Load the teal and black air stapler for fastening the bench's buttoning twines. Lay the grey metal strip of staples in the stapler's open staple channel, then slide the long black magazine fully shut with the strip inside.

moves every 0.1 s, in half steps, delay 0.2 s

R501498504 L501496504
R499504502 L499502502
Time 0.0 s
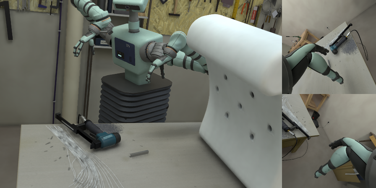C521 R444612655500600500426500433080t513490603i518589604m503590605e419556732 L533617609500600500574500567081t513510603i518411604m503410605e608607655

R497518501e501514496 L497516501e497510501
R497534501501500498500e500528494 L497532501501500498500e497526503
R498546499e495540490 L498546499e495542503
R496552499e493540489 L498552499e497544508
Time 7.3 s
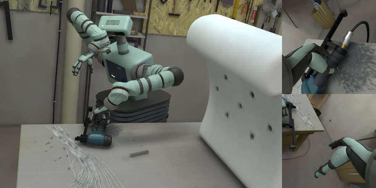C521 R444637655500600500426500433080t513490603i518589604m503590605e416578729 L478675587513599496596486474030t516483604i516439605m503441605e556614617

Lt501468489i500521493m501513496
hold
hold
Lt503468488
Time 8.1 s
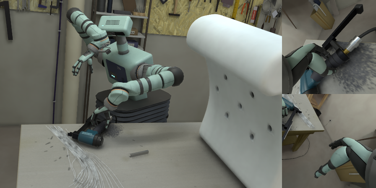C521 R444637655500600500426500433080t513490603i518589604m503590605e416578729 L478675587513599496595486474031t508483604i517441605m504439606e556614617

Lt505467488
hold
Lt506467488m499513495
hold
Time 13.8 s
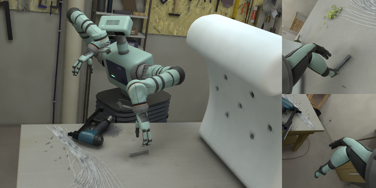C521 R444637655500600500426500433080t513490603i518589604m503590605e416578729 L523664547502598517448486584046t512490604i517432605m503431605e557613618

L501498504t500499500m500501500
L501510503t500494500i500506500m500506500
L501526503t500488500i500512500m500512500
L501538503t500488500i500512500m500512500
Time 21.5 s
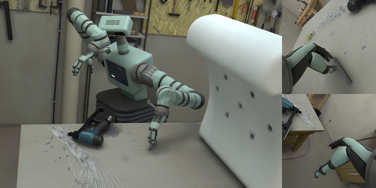C521 R444637655500600500426500433080t513490603i518589604m503590605e416578729 L537673564507600504542493591024t513479605i518442606m503443605e591649636

L499496497499566504500
L498496499499566502500
L499494497499566502500
L499494497501566503500e465490465
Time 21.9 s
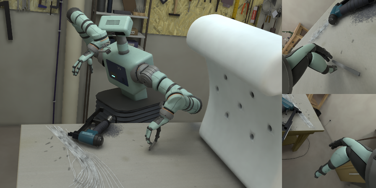C521 R444637655500600500426500433080t513490603i518589604m503590605e416578729 L536673563505600500577496564024t513479605i518442606m503443605e588654634

L499496497501564503500
L499496497501564503500
L499494497503564503500
L500494500501554503500
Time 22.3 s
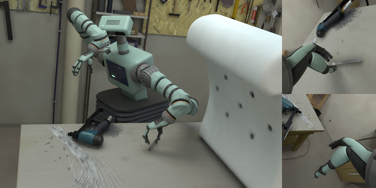C521 R444637655500600500426500433080t513490603i518589604m503590605e416578729 L536673562502600499599498512024t513479605i518442606m503443605e581652627

L500494500499542502500
L499494502500524500500
hold
hold
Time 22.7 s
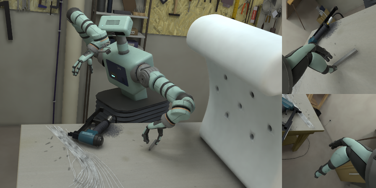C521 R444637655500600500426500433080t513490603i518589604m503590605e416578729 L535673561500600500595500470024t513479605i518442606m503443605e573645620

hold
L500508506500502500500t500496499i500503499m500501500
L499518508500506500500t501489497i500508498m501503499
L498520506500506500500t500496499i500503499m500501500
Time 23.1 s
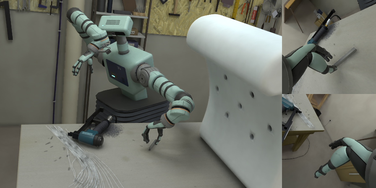C521 R444637655500600500426500433080t513490603i518589604m503590605e416577729 L535672561500600500594500467024t513479605i518442606m503443605e572644619

L498518506t501490497i500507498m500503499
L500516506t502484494i499511496m500506498
L501510504t499505502i500497502m500500501
L501504503t499511503m500498501
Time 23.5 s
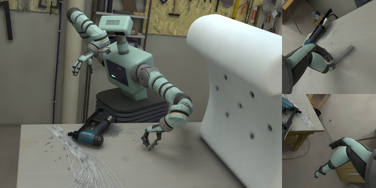C521 R444637655500600500426500433080t513490603i518589604m503590605e416578729 L535677561500600500593500464014t513472603i518447604m503444605e572647619

Lt499515504i501492502
L501506503t499513503i500497500
Lt500505501
Lt500499500
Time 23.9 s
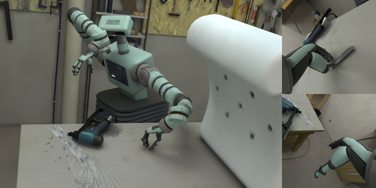C521 R444637655500600500426500433080t513490603i518589604m503590605e416578729 L535679561500600500593500464017t513475604i518445606m503445605e571648619

hold
Lt500497500
hold
L501496504
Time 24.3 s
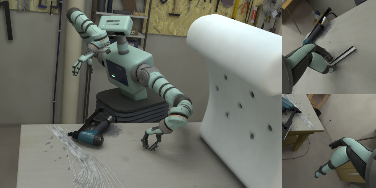C521 R444637655500600500426500433080t513490603i518589604m503590605e416577729 L535679561500600500593500464021t513478605i517444605m503445605e572648619

hold
hold
L501494503500502500500t500497500i500503500m500502500
Lt500494500i500505500m500505500
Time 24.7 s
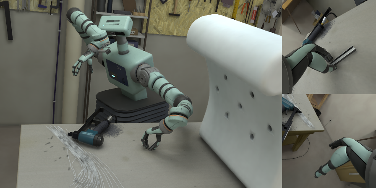C521 R444637655500600500426500433080t513490603i518589604m503590605e416578729 L535679561500600500593500464019t513477605i517444605m503445605e572648619

Li500505500
Lt500494500i500505500m500505500
Lt500499500i500506500m501500500
Lt500494498i500503499m500501499
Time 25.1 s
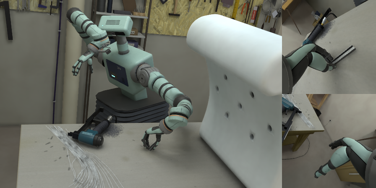C521 R444637655500600500426500433080t513490603i518589604m503590605e416578729 L535679561500600500593500463011t513472605i517448605m503448605e571648619

Lt501484494i500508496m500504498
Lt503475489i499514493m500507497
Lm500507497
Lt502485493i500509496m500505498
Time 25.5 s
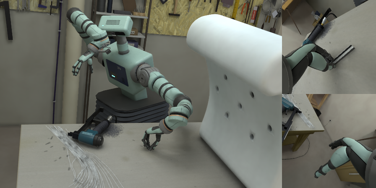C521 R444637655500600500426500433080t513490603i518589604m503590605e416578729 L535679561500600500593500463009t513471605i518450606m504449605e571648619

Lt502484493
Lt503483492i500510496m501506498
Lt503482491
Rt515507502i501506498m500503500 Li499511495m500506497
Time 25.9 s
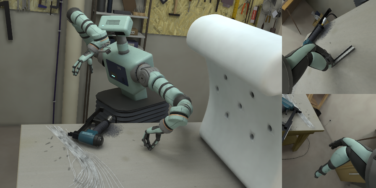C521 R444637655500600500426500433080t513490603i518589604m503590605e416578729 L535679561500600500593500463000t513465603i518454604m503451604e571648619

Rt540533497i502517491m500513497 Lt503481490m500507497
Rt549558483i503524485m500523493
Rt531574466i504525480m500529487
Rt497569462m500522487
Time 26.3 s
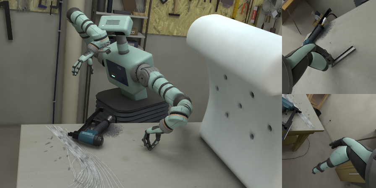C521 R444637655500600500426500433080t530499605i519595602m503594605e416578729 L535679561500600500593500463000t513465603i518455604m504451604e571648619

Rt483545473
Rt487518489i500503497m500508492
Rt494503500i501501499m500498502
Rt495494508i502493507m501458518
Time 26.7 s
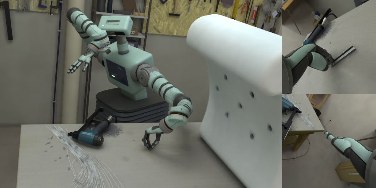C521 R444637655500600500426500433027t557580566i522617586m503624591e416578729 L535679561500600500593500463000t513465603i518455604m504451604e571648619

Rt489489513i502486511m501417501
Rt482485513i502482513m501419465
Rt481487508m501452451
Rt487494502i500490505m500487464
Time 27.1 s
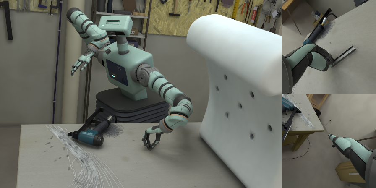C521 R444637655500600500426500433004t546579572i524611591m504581606e416578729 L535679561500600500593500463000t513465603i518455604m504451604e571648619

Rt495496500i499492504
Rt499497501
Rt500497501m500500498 Lt503481491
L501498503t502488494i499506497m500503498
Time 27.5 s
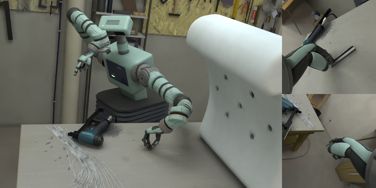C521 R444637655500600500426500433000t528568579i524595601m504533556e416578729 L535679561500600500593500463000t513465603i518455604m504451604e571648619

L503496503498504499500t501502500i500496500m500497500
L509494505498508499500t500512502i500490502m500493501
L513492504500510500500t500514502i500489502m500493501
L513492504500512500500i500489502
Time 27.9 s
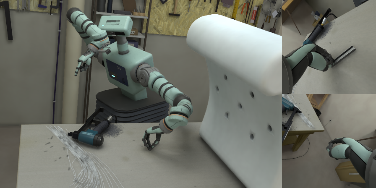C521 R444637655500600500426500433000t528565580i524593602m504533554e416578729 L535679561500600500592500462001t513465602i518454604m504450604e571648619

L511494506500512500500t500505500
L509496505t500501500i500499500
hold
Li500502499
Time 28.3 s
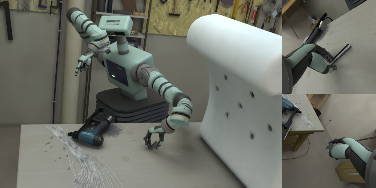C521 R444637655500600500426500433000t528565580i524593602m504533554e416577729 L538678561500600500589500454023t513478604i518441606m504443605e570646618

hold
Li500501500
hold
L499498504
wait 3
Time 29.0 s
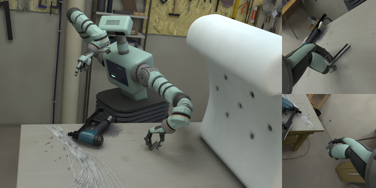C521 R444637655500600500426500433000t528565580i524593602m504533554e416577729 L538678561500600500589500454022t513478604i518443605m504443605e570646618

L503496505500496500500
L504494506501494498500
L504494506
L505498504498498499500
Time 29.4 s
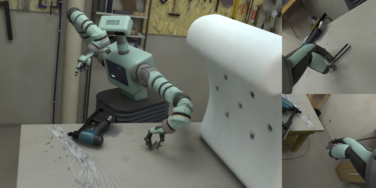C521 R444637655500600500426500433000t528565580i524593602m504533554e416577729 L539678561500600500589500455022t513478604i518444605m504443605e570646618

L503500503
L501502504
L498502506m500500501
L496502505
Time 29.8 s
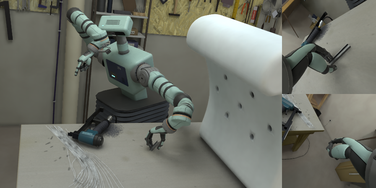C521 R444637655500600500426500433000t528565580i524593602m504533554e416577729 L539678561501600500590499456022t513478604i518444605m504443605e571646619

L496502507
L496502507m499497502
L494502506
L494504506m499495502
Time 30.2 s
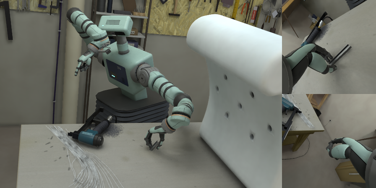C521 R444637655500600500426500433000t528565580i524593602m504533554e416578729 L538678562501600499590499456020t513478604i518444605m504446604e571646619

L496504505m500498501
L496498507m501500500
L495496509
L493498508m500501499
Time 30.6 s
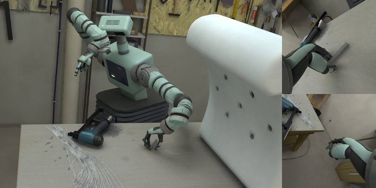C521 R444637654500600500426500433000t528565580i524593602m504533554e416578729 L537680562501600500590499456023t513478604i518444605m503442606e572647619

L494498506
L496498505
hold
hold
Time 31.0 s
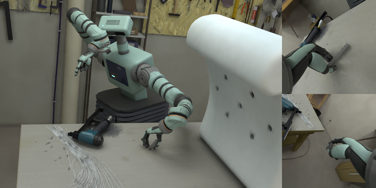C521 R444637655500600500426500433000t528565580i524593602m504533554e416577729 L536680563501600500590499456022t513478604i518444605m503443605e572648619

L500494500501490503500t500498500i500503500m500503500
L501494496501482503500t500495500i500505500m500505500
L501496496499486502500i500506500m500505500
Lt500496500i500506500m500505500
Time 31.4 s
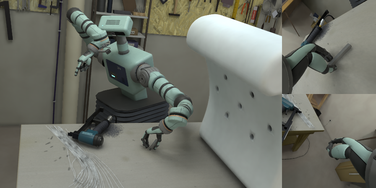C521 R444637655500600500426500433000t528565580i524593602m504533554e416577729 L535680562500600500592500461020t513477604i518445606m503445605e572648620

L501496504500500500500t500496500i500506500m500505500
Lt500496500i500506500m500505500
Lt500496500i500506500m500505500
Lt500501500i500501499m500505500
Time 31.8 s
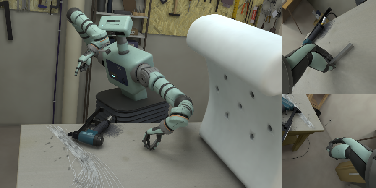C521 R444637655500600500426500433000t528565580i524593602m504533554e416578729 L536680562499600500594501465008t513472604i518452606m503451605e573649620

Lt501491497i499508497m500503499
Lt502480492i499513494m501504497
Lt503473488i498517492m501506496
hold
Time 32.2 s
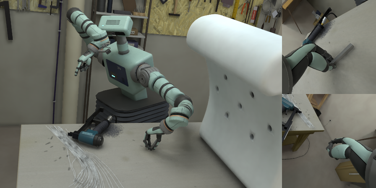C521 R444637655500600500426500433000t528565580i524593602m504533554e416578729 L536680562499600500594501465005t513472605i518455606m503454606e573649620

Lm500509496
Lm500509495
R499498502 L499492504
R499506489494496492500 L492478506
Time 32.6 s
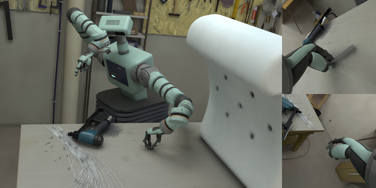C521 R444637655500600500426500433000t528565580i524593602m504533554e416578729 L536680562499600500594501465003t513470604i520455606m504453605e573649620

R498516474489494482500 L483462507
R496524463486492474500 L470450509499502502500
R494530456480490470500 L454446512501504504500
R495532452479490468500 L439448513500504506500e474490483
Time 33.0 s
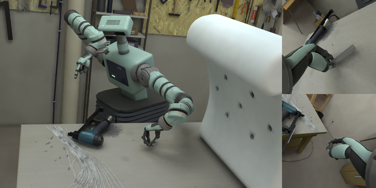C521 R444640650509599495428503431000t528565580i524593602m504533554e412581728 L533674562499600500593501464003t513470604i520455606m504453605e572646620

R496534450482492466500 L427452516499504508500
R496534450482492466500 L418462517501506509500
R496534450481492464500 L414472517501506509500
R496534450482494465500 L411484519499504508500
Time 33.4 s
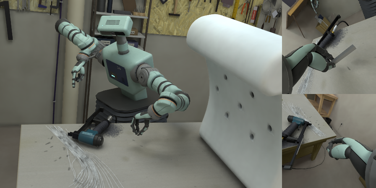C521 R444648638534593483435510425000t528565580i524593602m504533554e402594724 L518664564495600500592505461003t513470604i520455606m504453605e568643617

R496534448484494465500 L409492518501504511500t505475489i496517492
R498534449484494465500 L408496517501506511500
R496534448485496463500 L408498517501506509500
R496536448485496463500 L408496517501506509500
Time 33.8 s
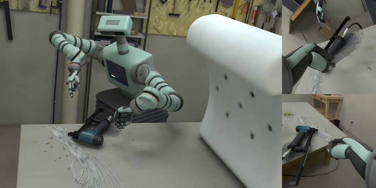C521 R444655626558578476443518420000t528565580i524593602m504533554e395612721 L498662568489599502590511457003t513470604i520455606m504453605e560644613

R498536449487496464500 L408496517501504511500
R500534449489498465500 L408496517501504511500
R501534452488498466500 L408498517501506511500
R507534460491500472500 L408498517501506509500
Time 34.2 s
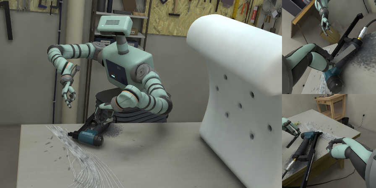C521 R444663614577557472451525416000t528565580i524593602m504533554e394631716 L477662571483598503587517454003t513470604i519455606m504453605e547649609

R513530467494500479500 L408498517501504509500
R523524476 L414498517501504509500
R530522487497502497500 L423502516499504508500
R530518493 L445508513500502506500
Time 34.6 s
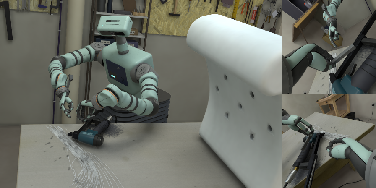C521 R446670604587540471457530415000t528565580i524593602m504533554e400646711 L456662574477597505584523450003t513470604i519455606m504453605e532652607

R523512495 L470512509499502504500
R513504498500500500500 L488508504i497518491
hold
hold
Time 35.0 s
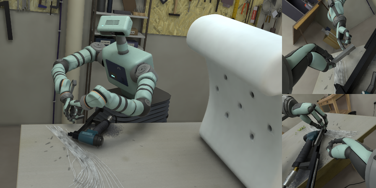C521 R451674602587539469457529415000t528565580i524593602m504533554e405650708 L445664576474596506582525448003t513470604i519455606m504453605e522653607

R500496506 L501496504
hold
L501498503
L501504503503504503500m500507497
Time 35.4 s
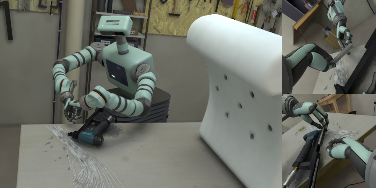C521 R451674602587539469457529415000t528565580i524593602m504533554e405650708 L445665576474596505582525448003t514470604i517455606m504454604e521654607

L501512503505512504500
L501518503505516504500
L501522503505518504500
L503520503506516502500
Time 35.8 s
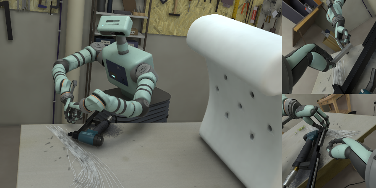C521 R451674602587539470457529415000t528565580i524593602m504533554e405650708 L445667576472596510578528444003t514470604i517455606m503455605e520654608

L505518504504512501500
L508512503502506501500
L512506502
L514498503500500500500
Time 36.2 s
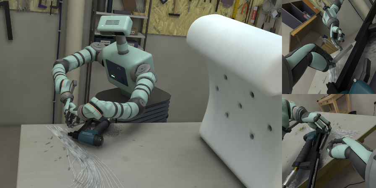C521 R451674602587539470457529415000t528565580i524593602m504533554e405650708 L445672576472594516571532437003t514470604i517455606m503455605e515654608

L511492504t502475489m501506497
L509492503
R503496503 L508492503499500497500
R508498503 L506494502498500493500
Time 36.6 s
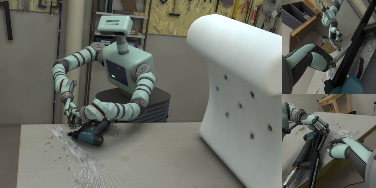C521 R451674602587539470457529415000t528565580i524593602m504533554e405650708 L448673575472594517571532437003t514470604i517455606m504454605e517655608

R513498500 L505496504496500486500
R519498500 L503500503496502482500
R523496499 L501502504494502479500
R524496498 L501502504492500478500
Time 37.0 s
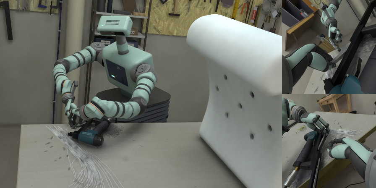C521 R453675601587539470457529415000t528565580i524593602m504533554e406650707 L449673575479597515573526437003t513470604i517455606m504454605e517653608

R522498497 L501504504492498478500
R519498500 L501502504496498482500
R516498501 L501500504496500486500
R512496502
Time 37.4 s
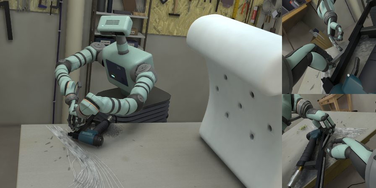C521 R458675600587539470457529415000t528565580i524593602m504533554e409649705 L450674575495599511576511436003t513470604i517455606m504454605e513650608

R508496501 L501498504499500497500
R506496502
hold
Ri501501499
